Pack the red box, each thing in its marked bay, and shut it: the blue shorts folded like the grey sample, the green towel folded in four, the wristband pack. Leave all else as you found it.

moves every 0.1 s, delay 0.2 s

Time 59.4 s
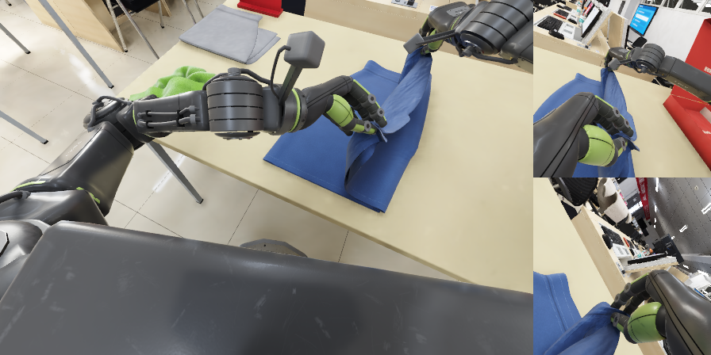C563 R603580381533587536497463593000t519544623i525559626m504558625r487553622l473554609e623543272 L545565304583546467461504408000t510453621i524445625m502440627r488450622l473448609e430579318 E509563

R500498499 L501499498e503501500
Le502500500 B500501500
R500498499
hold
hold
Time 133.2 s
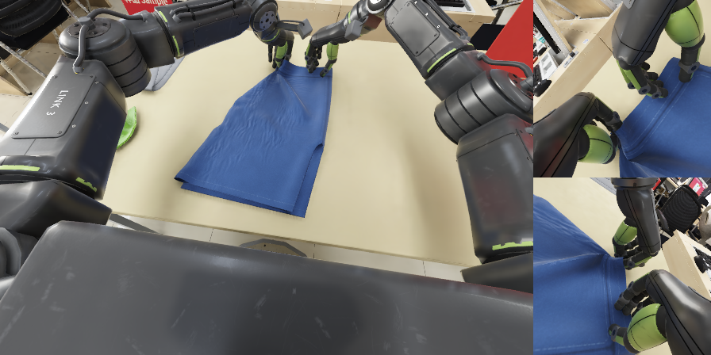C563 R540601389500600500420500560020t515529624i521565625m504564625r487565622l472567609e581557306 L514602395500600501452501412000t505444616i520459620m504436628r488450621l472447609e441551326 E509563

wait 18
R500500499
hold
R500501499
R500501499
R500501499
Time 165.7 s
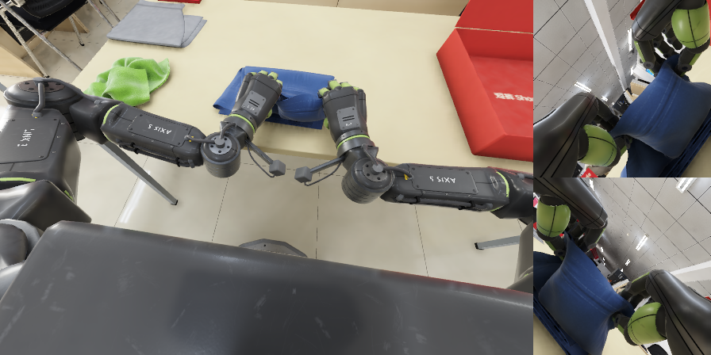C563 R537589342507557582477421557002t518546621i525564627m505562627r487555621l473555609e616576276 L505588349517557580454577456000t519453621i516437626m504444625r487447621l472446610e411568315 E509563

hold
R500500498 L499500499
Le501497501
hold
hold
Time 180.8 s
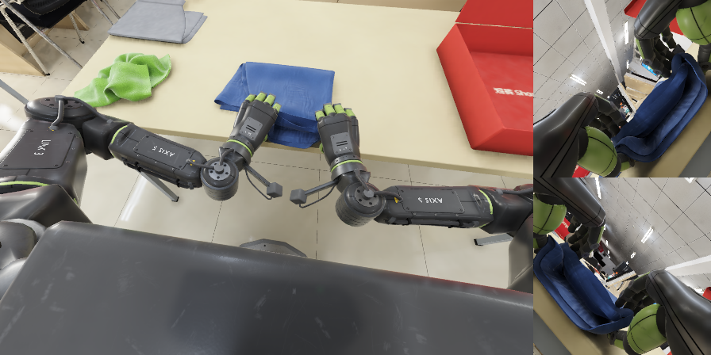C564 R536599333507563577478426563028t515525624i521568625m504568625r488569621l472571609e615582273 L503598340517563576455573449028t515475624i521432625m504432625r487431621l472430610e411573313 E509563

B488500500
hold
hold
hold
hold
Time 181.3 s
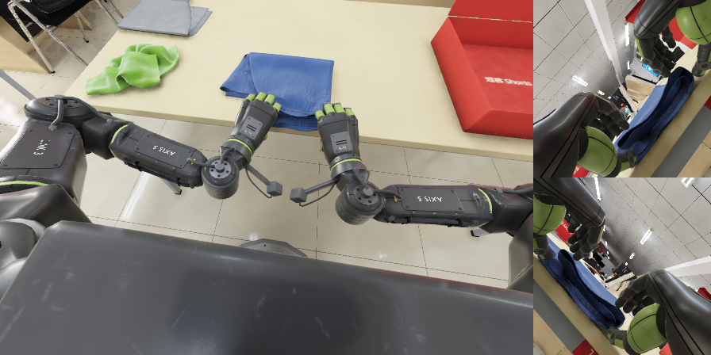C563 R536599335507563577478425563028t515526624i521568625m504568625r488569621l472571609e615582273 L504598342517563576455574449028t515475624i521432625m504432625r487431621l472430610e411574313 E509563

hold
hold
hold
hold
hold
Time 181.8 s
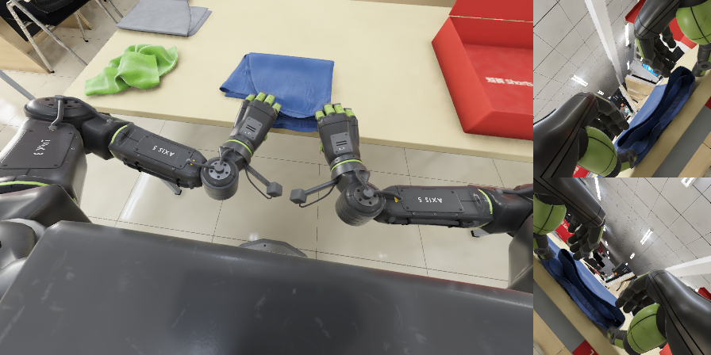C563 R536599335507563577478425563028t515526624i521568625m504568625r488569621l472571609e615582273 L503598341517562576455574450028t515475624i521432625m504432625r487431621l472430610e411574313 E509563

R500496500498500500500t500499500m500501500l500501500 L500496500498500500500l500499500
R500492500496500501500t500498500i500502500m500502500r500501500l500502500 L499492500495500501500t500502500i500498500m500498500r500499500l500498500
R501488501493500501500 L499487501492500501500
R502485503490500501500t500497500i500503500m500503500r500503500l500503500 L498484502490500502500t500503500i500497500m500497500r500497500l500497500
R502482505488500502500 L497482503488500502500
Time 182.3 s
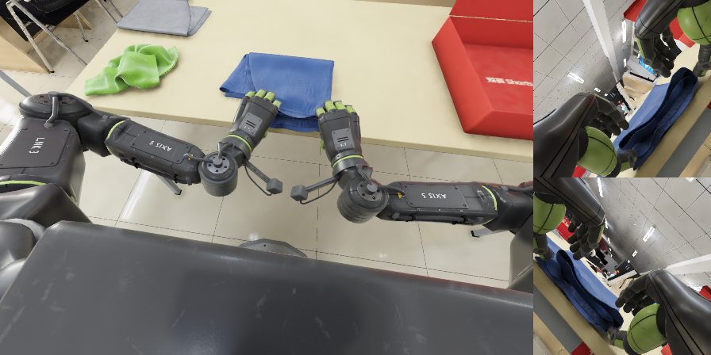C563 R536597335507566575479428566030t515524624i521569625m504570625r488570621l472572609e615581274 L503596341516567573454570446030t515476624i521431625m504431625r487430621l472428610e411572314 E509563

R502481507486500502500t500496500i500504500m500504500r500504500l500504500 L496481505486500502500t500504500i500496500m500496500r500496500l500496500
R503480509485501502500r500503500 L494481508485499502500e493470502
R503480511485501502500t500495500i500504500m500504500r500505500l500504500 L493481511485499502500t500505500i500496500m500495500r500495500l500495499
R503481512485501502500i500503500e499473511 L491482514485499502500m500497500
R504483514485501502500t500495500i500504500m500504500r500504500l501504500e500474509 L489483516485499502500t500505500i499496500m500496500r500495500l500495500
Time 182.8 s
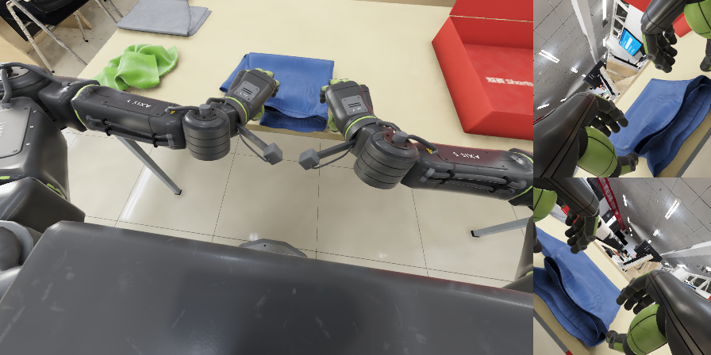C563 R538588338504583556482446582039t515520624i521574625m504574625r488574622l472577609e616570279 L501587344512583555452553430039t515480624i522426625m504426625r487426622l472424610e408560315 E509563

R504484516486501502500m500503500r500503500 L488485518485498502500l500497500
R503486518486502503500t500495500i500505500m500505500r500505500l500505500 L489486520486498502500t500505500i500495500m500495500r500495500l500495500
R503488521485503502500m500504500l500504500 L489488523486498502500i500496500
R503489524485503501500t500495500i500505500m500505500r500505500l500505500 L490490525486497502500t501505500i500495500m500495500r500496500l500496500
R503490528486503501500t501495500i500505500m500505500r500505500l500505500 L490491529486495502500t501505500i500495500m500495500r500496500l500496500
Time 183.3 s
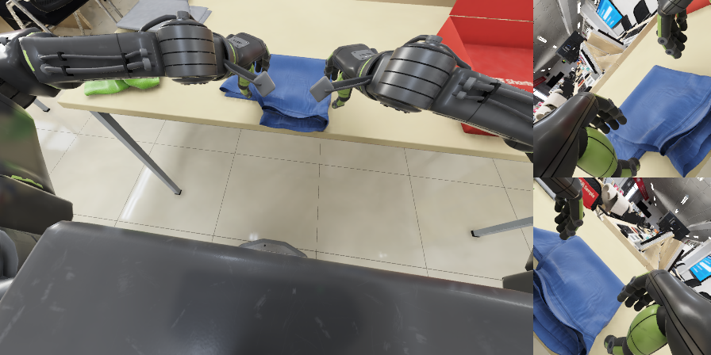C563 R540580347502595531487469594051t515513624i521580625m504580625r488581622l472583610e614558284 L495580354507595530453530417051t514487624i521420625m504420625r487419622l472417609e403548313 E509563

R504492531487503502500t501495500i500505500m500505500 L490492533486495502500t500505500i500495500m500495500r500495500
R505494530488503501500t500495500i500505500m500505500r500504500l500504499 L490494532488496502500t500505500i500495500m500496500r501495500l501496500e513489507
R504495527490502500500t500496500i500504500m500504500r500504500 L492496528490496502500t500504500i500496500m500496500r501496500l501499500e513491507
R503496520493502500500 L494497521493497501500
R502497513496502501500 L496498514496498501500r500499500l500498500
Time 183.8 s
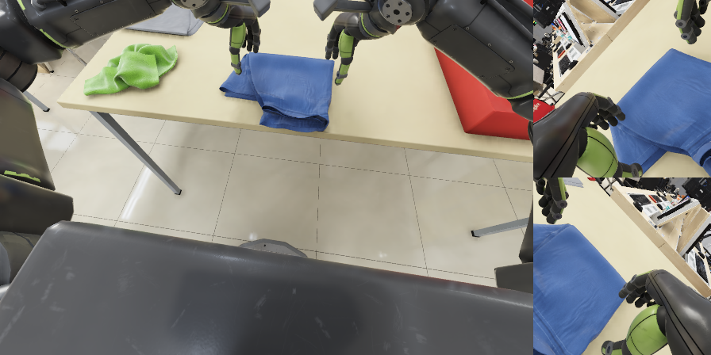C563 R542577361501600505492495600066t515506624i521588625m504588625r488587622l472590609e606552292 L490576369501600506459506409066t515494624i521412625m504413625r488412622l472410609e407542315 E509563

R501498505 L498498506
R501498501
R501499499 L500499499500500500500
L500499499
hold
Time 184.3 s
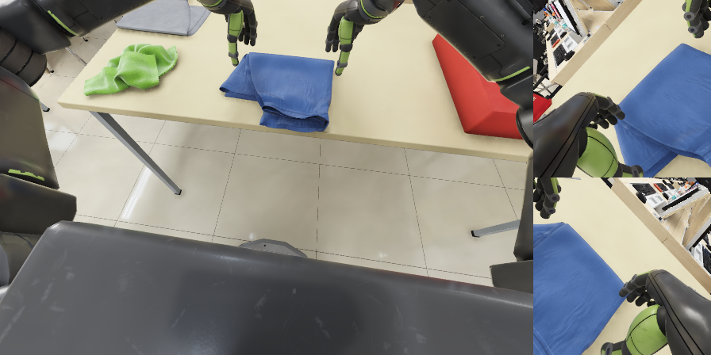C563 R542576366500600500494500600069t515505624i521589625m504589625r488590622l472591609e601550296 L488576375500600500461500408069t515495624i521411625m504411625r488411622l473410609e411541317 E509563

hold
hold
B504501500
B514503500
B527505500
B539508501
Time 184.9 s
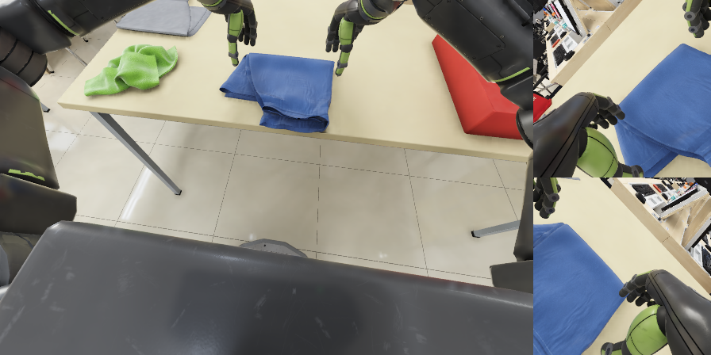C563 R542576367500600500494499600069t515505624i521589625m504589625r488590622l472591609e602550296 L488575375500600500461500408069t515495624i521411625m504411625r488411622l473410609e411541317 E509563

B545509501
B546509501
B540508500
B529506500
B515503500
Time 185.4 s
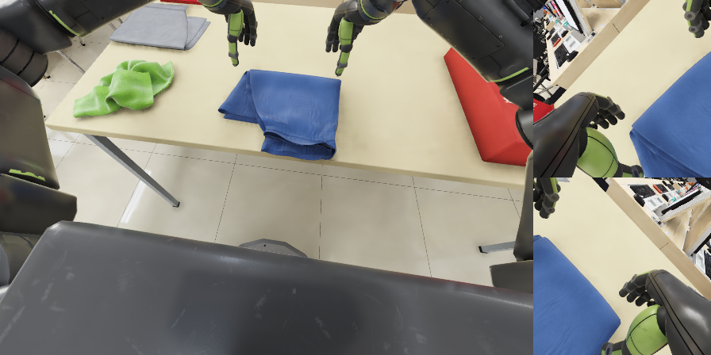C563 R543577366500600500494500600069t515505624i521589625m504589625r488590622l472591609e602550292 L488576375500600499462500408069t515495624i521411625m504411625r488411622l473410609e411541314 E509563

hold
hold
hold
hold
hold
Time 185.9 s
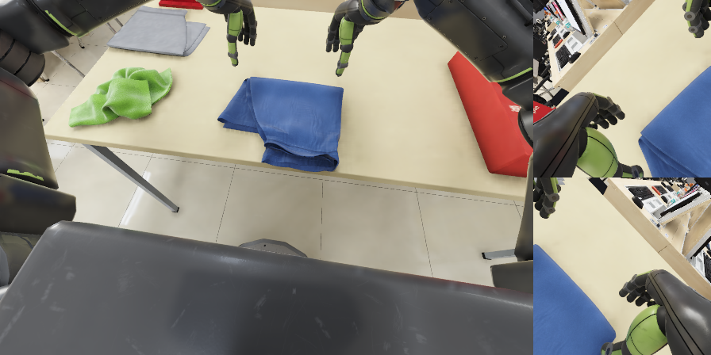C563 R542575366500600501494499600069t515505624i521589625m504589625r488590622l472591609e602550296 L488575374500600500461500408069t515495624i521411625m504411625r488411622l473410609e410541317 E509563

hold
hold
hold
hold
R500500499 L501500500
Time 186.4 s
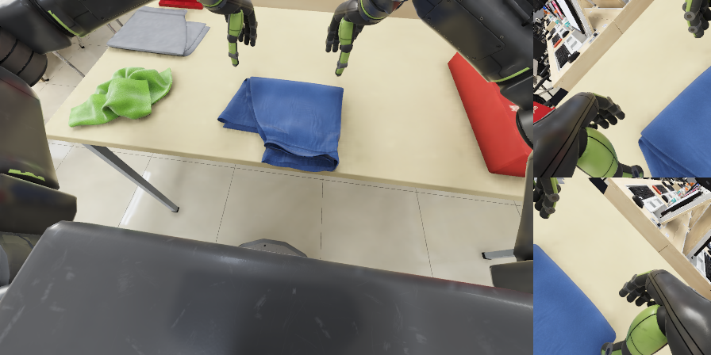C563 R542576366500600500494500600069t515505624i521589625m504589625r488590622l472591609e602550296 L488576375500600500461500408069t515495624i521411625m504411625r488411622l473410609e411541317 E509563

R500503501499500500500 L504504501499500500500
R499508503498500500500 L507508503498500501500l499499500
R499514505497501500500 L511514505498501501500
R499519506497501500500i500499500m500499500r500499500 L514519506497501501500t500499500i500501500m500501500l500499500
R498521505496501499500 L514521505497501502500
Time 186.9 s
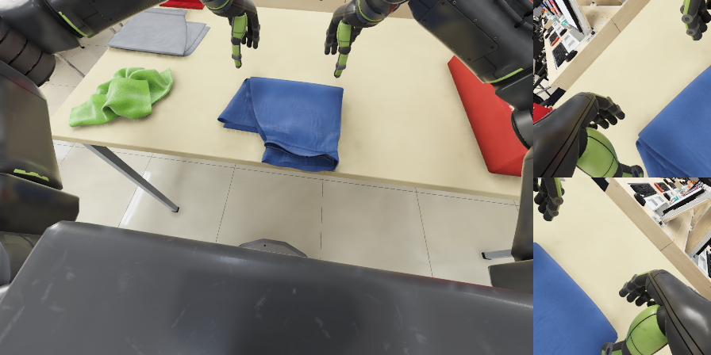C563 R542579368500600498495502600069t515505624i521589625m504589625r488590622l472591609e601551296 L490578376499600498461498408069t515495624i521411625m504411625r488411622l473410609e413541318 E509563

R499521504496501499500 L512522504497501502500
R499522502497501500500t500501500 L510522502497501501500
R500523501497500500500 L508523501497500501500
R500524500 L507523500498500501500
R500523500498500500500 L506523499498500501500
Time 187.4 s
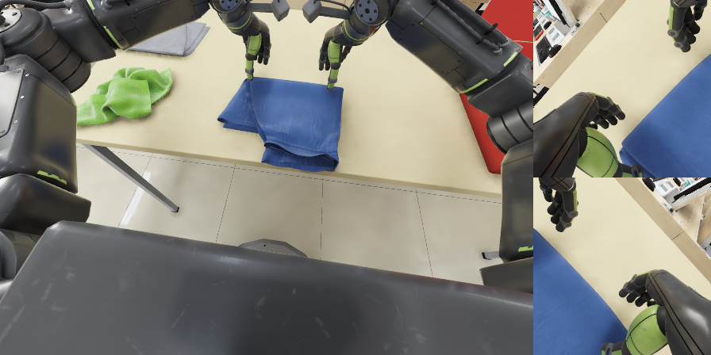C563 R542591370500600491496509600068t515505624i521588625m504588625r488589622l472591609e598556298 L497591378497600492460491409068t515495624i521412625m504411625r488411622l473410609e421546322 E509563

R500518500 L504518499e506505502
R500512500499500500500 L502512499
R500506499 L501504499500500500500
hold
hold
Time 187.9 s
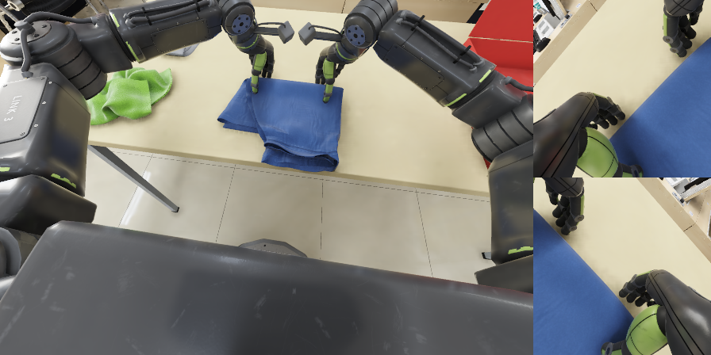C563 R542601370501599488496512599068t515505624i521588625m504588625r488589622l472591609e596561298 L499601378495599489460488409068t515495624i521412625m504411625r488411622l473410609e424550323 E509563

hold
hold
hold
L500498499
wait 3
L500500499
R500501499 L500501499
R500502498 L500503498
R500503498 L499503498
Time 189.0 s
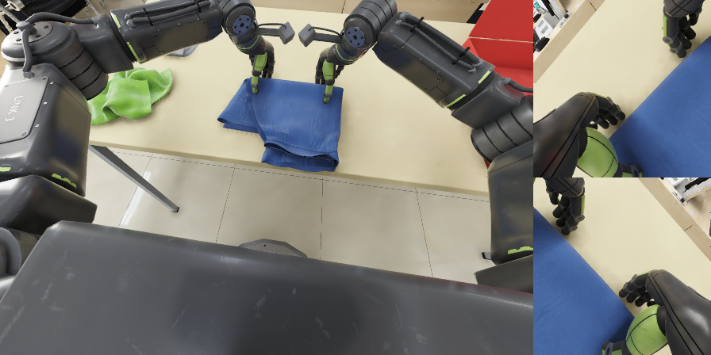C563 R542601370501599488496512599068t515505624i521588625m504588625r488589622l472591609e597561298 L499601378495599489460488409068t515495624i521412625m504411625r488411622l473410609e424550323 E509563

R500503499 L499503499
R500503499 L500503499
R500503499 L500504498
R500503499
R500504498 Lt500501500m501499500
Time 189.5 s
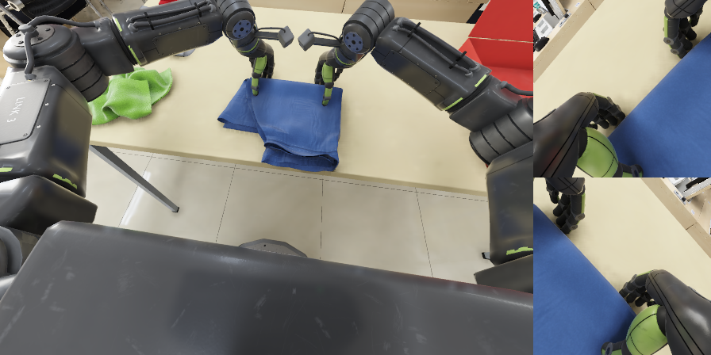C563 R542603370501599488496512599068t515505624i521588625m504588625r488589622l472591609e597562298 L499602378495599490460489409067t515495624i521412625m504412625r488411622l473410609e424551323 E509563

hold
Rt500499500 L499504498m501499501
Li500500501
hold
L500505499
L500505499
Rm500501500
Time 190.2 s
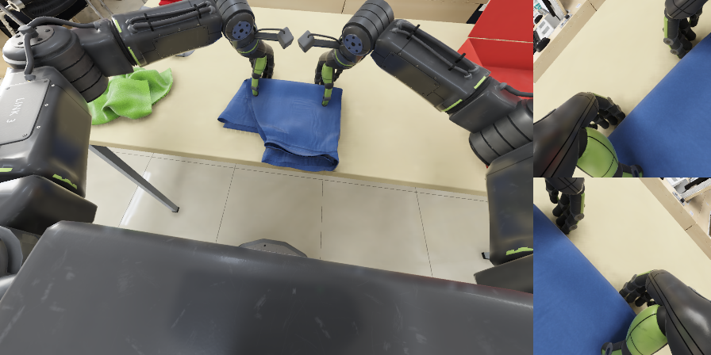C563 R542604370501599489496511599068t515505624i521588625m504588625r488589622l472591609e597563298 L499602379496599490460490409067t515495624i521412626m504412625r488411622l473410609e424552323 E509563

Rm501501501
Rt500503500i500498500m500499500r500494500l500494501 Lt500497500m500501500r500506500l500504500
R500504498t500510500i500494500m500497500l500494501 Lt500489500i500503500m500503500l500504500
Rt501518499i500490500m500495500r500495500l500495500 Lt501480499i500508500m500505500l499503500
R500504498t501519499i500489500m500494500r500497500l500499499 Lt501477497i500511499m500507499r500503500l499500499
Ri500491500m500493500r500495500l499498498 Lt501485498m500507499r500505500l499501498
Rt500491500i500503500m500499500r500501500l499505498 L499504498t500512501i500501500m500499501r500499500l499496498
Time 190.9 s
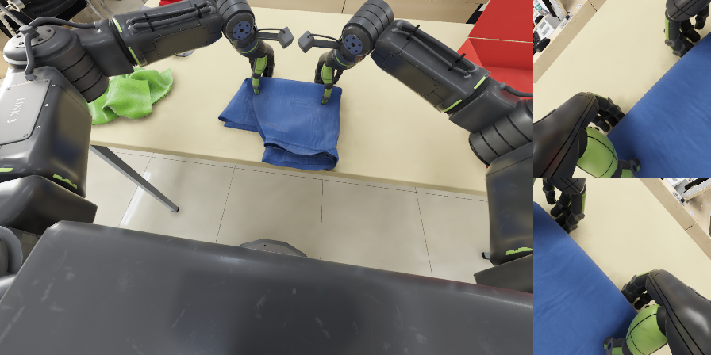C563 R542604370501599489496511599053t515515624i521582625m504585625r488583622l473581611e597563298 L499602379496599490460490409052t515483624i521414626m504416625r488416622l473418611e424552323 E509563

R500504499t499487500i500506500m500501501 Lt499519502i500497500m500497501
Rt500485500i500507500 Lt499520501i500496500
Rt500490500i500507501m500502501 Lt500513499i500496500m500497500
Ri500506500 Li500495500m500496500
Rt500506500i500499500m500499500r500493500l500493500 Lt500497500i500499500m500500501r500502500l500502500
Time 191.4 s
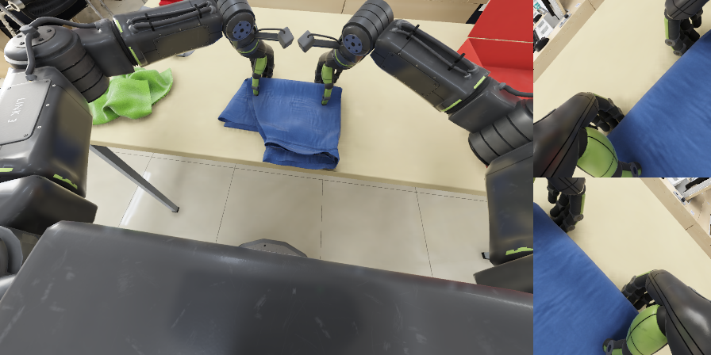C563 R542604370500599488496512599058t515508624i521581625m504581625r488583622l472585609e597563298 L499602379496599490460489409059t514493625i521419625m504419625r488416622l472414609e424552323 E509563

Rt501515500i500494500m500497500 L499504499t500494500i500500501
Rt501524498i500489499m500495499
Rt501525496i500487499m500494499l500498500 L499505498t500494500
Rt501516497m500495499r500496500l500496500 L499505498t501494501i500503500m500502500r500508500l500507500
Rt500508499m500496500r500493500l500494500 Lt501488500i500507499m500504499
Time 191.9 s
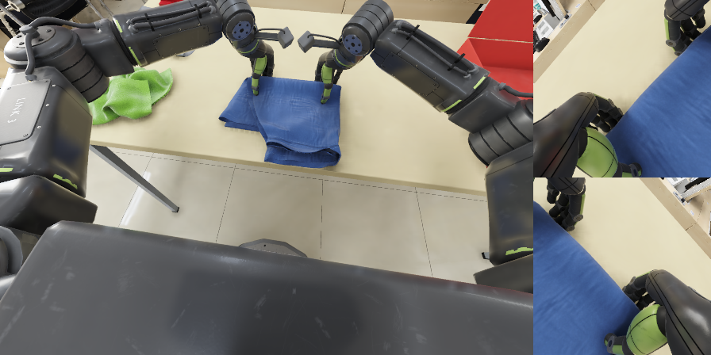C563 R542604370500599488496512599042t515519624i521575625m504578625r488577622l472579609e597563298 L499602379496599490460489409057t515492624i521420626m504419625r488418622l472416609e424552323 E509563

Rt500503500i500498500r500495500l500496500 Lt501479497i500513498m500507498l500506500
Rt500497501i500503501m500501501r500501500l500501500 L499504498498500501500t502474495i500516498m500509499r500504500l500503500
R501503499499500500500t500494501i500505501m500502501r500504500l500504500 L499504498498500502500t502474493i500516497m500510498r500505500l500505500
Rt500492502i500505501m500502501r500504500l500505500 L500503499498500501500t501485497i500510499m500508500r500507500l500507500
R500504499498500500500t499495501i500502500m500499500r500500499l500501500 L500503500498500501500t500495500i500505500m500505500r500508500l500508500
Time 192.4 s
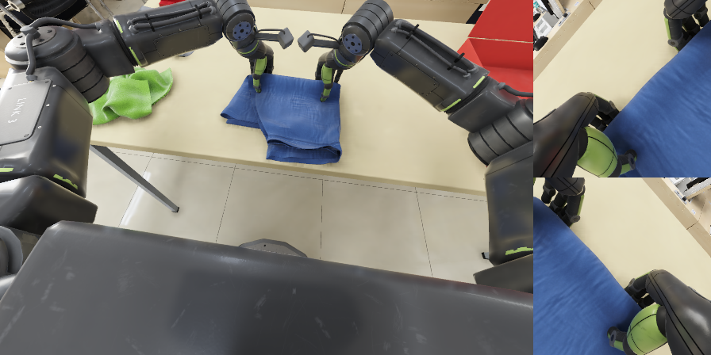C563 R542604370500599488496512599032t515525623i521571625m504574625r488572622l472574609e597563298 L499603378496599489460488409032t516475623i521430624m504425624r488426622l472424609e424552323 E509563

R500504499t499497501r500499500 Lt500501501i500503500r500507500l500507500
R500504499498500499500t500504500i500499500r500493500l500493500 L500504500499500501500t500501501i500501500m500501501r500504500l500503500
R500504499498500499500t501513498i500495500m500498500 L500504499498500501500t499504501i500498500m500498501r500499500l500498500
R500504498497500499500t502524494i500489498m500495499 L499504498498500501500t499506502i500496501r500496500l500496500
R501504498497500500500t503535487i499482495m500491497r500497500l500497500 L499504498498500501500t499506502i500496501m500498501r500496500l500495500
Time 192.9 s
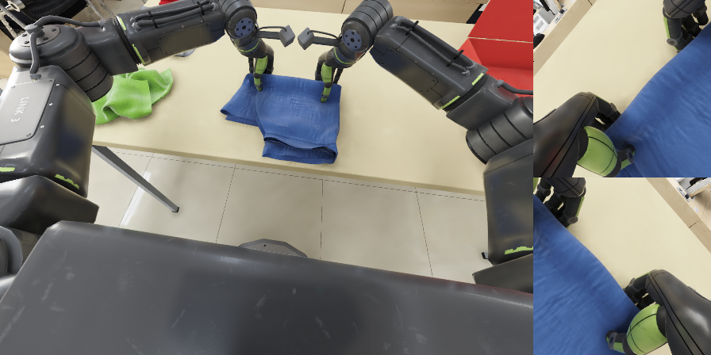C563 R542604370501599485496515599037t515521624i521572625m504574625r488572622l472574609e596562298 L499603379494599486460485410019t516469622i521436624m504433624r488435622l472434609e426552324 E509563

R501503499498500500500t503533487i499482495m500490498r500497500l500497500 L499504499497500501500t500501501i500499501m500500501r500504500l500503500
R501503500498500500500t503525489m500492498r500495500l500496500 L500505499497500502500t501491499i500503500m500502500l500505500
R500503500497500500500t503522490i500485496m500493499r500495500l500496500 Lt502479494i499509498m500506499
R500504500497500499500t503523490m501493499r500494500l500495500 L499505498497500501500t503468487i499516495m500509497r500503500l501503500
R500503500498500499500t503524489i500483495m501492499 L499504499497500501500t503469486i499517494m500509497r500503500l500503500
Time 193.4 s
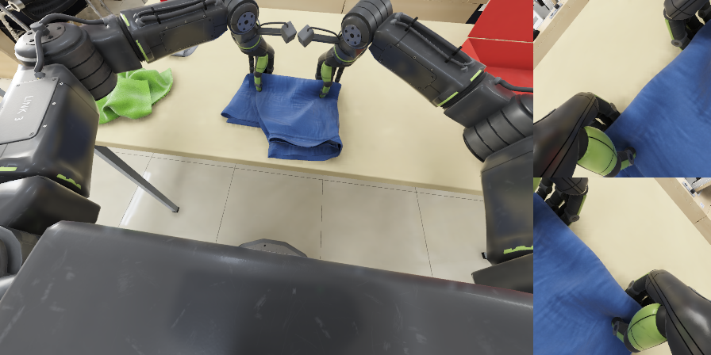C563 R542604370500598481496519598010t516539621i520563624m504565623r487567622l472568610e594562299 L499603379492598483461481410020t516470624i521436625m504434625r488436622l472434609e427551324 E509563

Rt503525488m501492498r500495499l501497500 L499504499t503472486i500517494m500508497r500503500l500503500
R500504499499500500500t503527487i499481494m500491497r500494499l501497500 L499504499499500501500t503473487r500503499
Ri499481493l500497500 Li500517494m500508497r500503499l500502500
Rm500491497 Lt503473487i499518494l500502500
Rt502528486i499481493r500495499l500498500 Lm501509498r500503500
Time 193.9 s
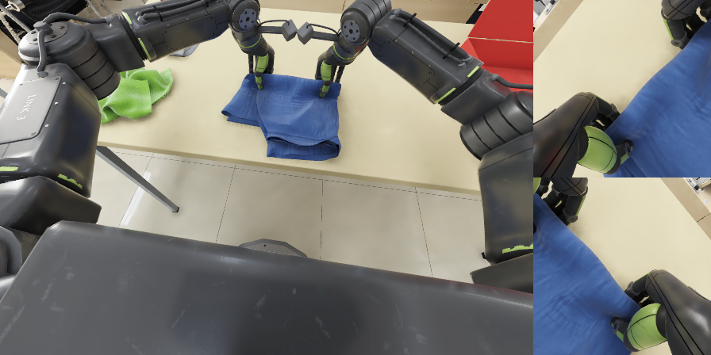C563 R542604370501598478496522598009t517539621i521562625m504563624r487564622l473563610e593561300 L499603379492598480461478411009t516462621i521438624m504438624r488439622l472438609e429551325 E509563

R500503499r501493497 Lt503472486i499519493m501509497r500503500l500502500
Rt502529486i499480493 Lt503471486m501510497r500503500
Rm500491497r501493498 Lr500503499l500502500
Ri499480492r501495498l500499500 Li498519493
Rt503530485i498479492m500491497l500498500 Lt503470485m500510496r500503499
Rm501491496r501495498 Li498520493
L499504499
Rt503531485 Lr500503500l500501500
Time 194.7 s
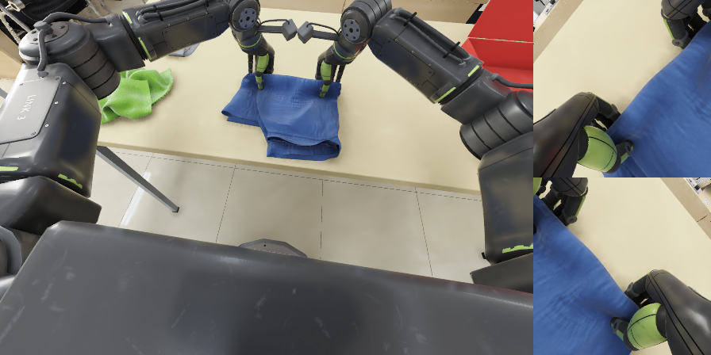C563 R542604370501598478496522597007t517539622i520561625m503561625r488560621l472559610e593561300 L499603379492598480461478411008t517462622i522439625m504439625r487441622l472442609e429551325 E509563

Lt503469485i498520492m500510496
Rm500491496
Rt503531484i501479491l500499500 Lm501511496r501503499
Li499521492l501501500
Ri502478491 Lt503468484
Lr500503499
Lm500511495r500504499l500501500
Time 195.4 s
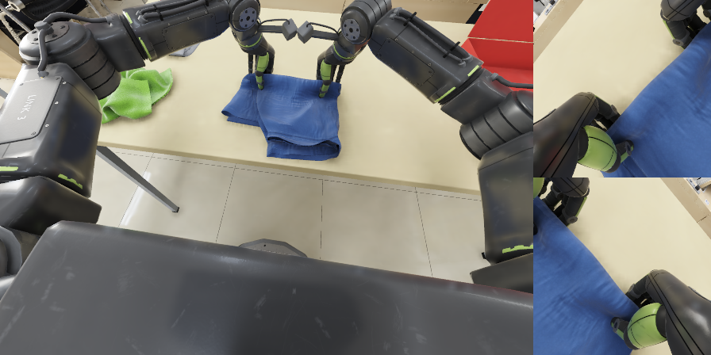C563 R541604370501598478496522597007t516539622i518561625m503561625r488560621l472558610e593561300 L499603379492598480461478411007t516462623i521439625m504440625r487443623l472443609e429551325 E509563

Rm501490496 Li498522491
hold
hold
hold
hold
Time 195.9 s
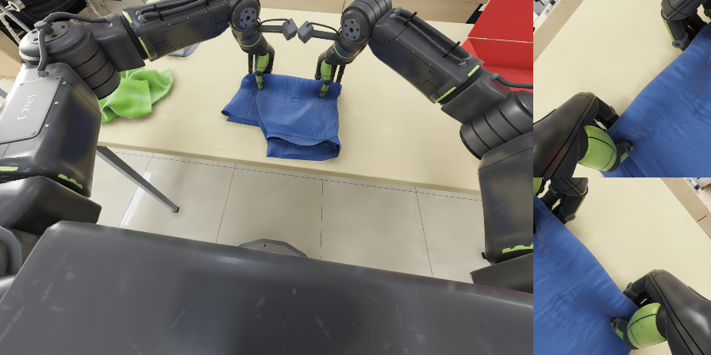C563 R542604370501598478496522597007t518539623i523561626m504561625r488560621l472557610e593561300 L499603379492598480461478411007t516462623i517439625m504440625r487444623l473444609e429551325 E509563

Li504521492
R500502498 L498502499500500501500
R500497497501500500500 L498497498501500500500
R500489497504500500500 L499489497503500499500t503467483m500511495
R500480496506501500500t502532484 L499479496505500498500l500501500
R500473494507501500500 L499471495507500498500i497522491
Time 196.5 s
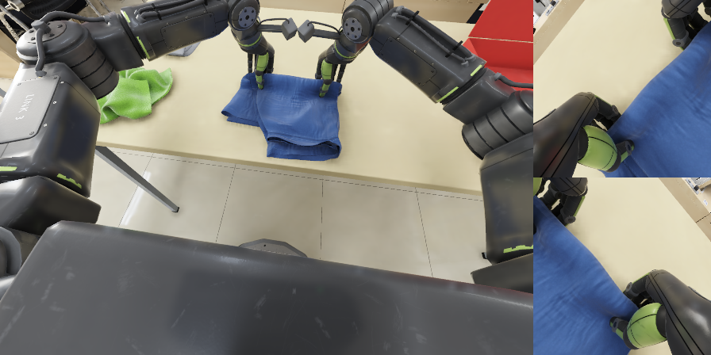C563 R542603370501598478496522598007t518539623i523561626m504560625r488559621l472557610e593561300 L499602378491598480460479411007t517462623i522439626m504440625r487444623l473444609e428551324 E509563

R500468494508500500500l500499500 L498467494507500497500
R500465493508499500500 L498465493507500497500r500503499
R499465491507499500500 L498465492507500497500
R499466490507499500500i497477491 L498465490507500497500e489484495
R499467489507499501500 L498466488506500498500m502511495
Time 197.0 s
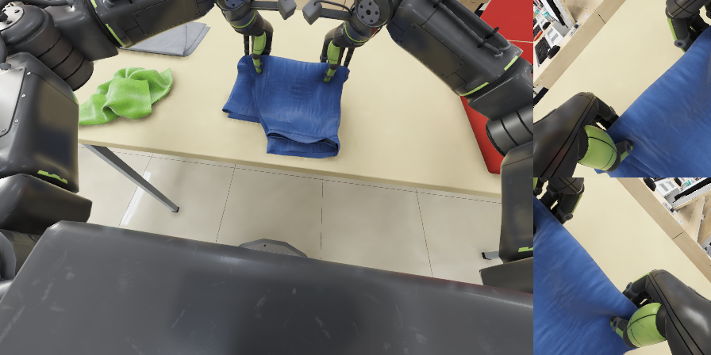C563 R541587367501600493496507600006t518540623i523561626m504560625r488559621l472556610e598557297 L498586376497600493460492409006t516461623i517438626m503441625r487445622l472445609e422546322 E509563

R499466487507499501500m500490496e509485495 L498466487506500498500
R499467486507499500500t502531483r500497499l500499500 L498466487506500497500
R499467487507499500500 L497466487506500497500
R499467488507499501500t502532483i499476490m501490496 L497466487506500497500
R499467488506500501500 L498466487506500497500
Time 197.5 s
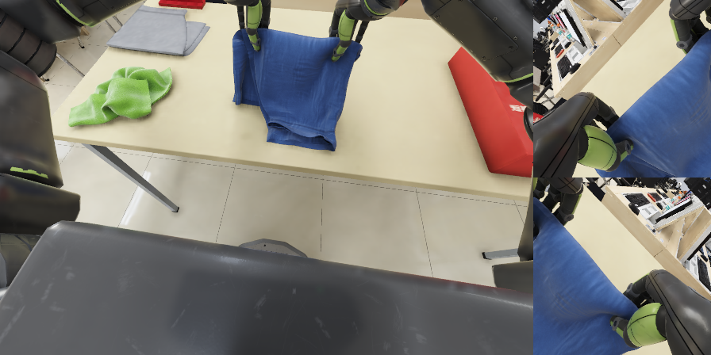C563 R541571362500600505494495600006t518540623i521562626m503560625r488558621l472556610e603549295 L498570370501600504459504409006t516461623i517438626m504440625r487445622l473445609e416538319 E509563

R499467488506500500500 L498466488506500497500e494485494
R498467488506499500500m501489496 L498467488506500498500
R498466488506499500500i491479491m501489495l500499500 L498466489506500498500
R498466489506499501500t500534482r500496499 L499466489505500498500
R498467489506499501500 L499466489505500498500
